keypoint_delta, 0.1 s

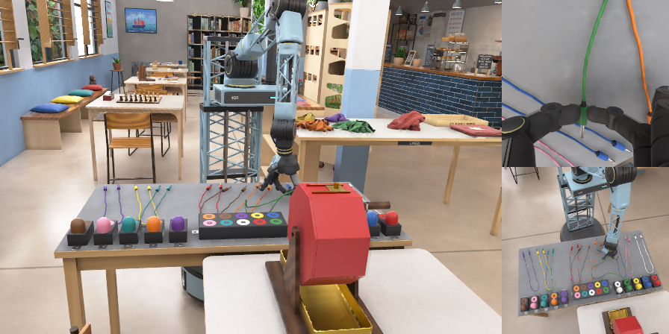R 167 583 1489, 10 99 13, -71 -2 70, 6, tips 0 -18 158, 30 107 171, 0 11 160, -30 111 167. Base. Camera 614, 1 31 95, 100 -4 0

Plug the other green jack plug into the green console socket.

R500496501496501504505501495t500503499i500506496m500497499r500493504 B500500500
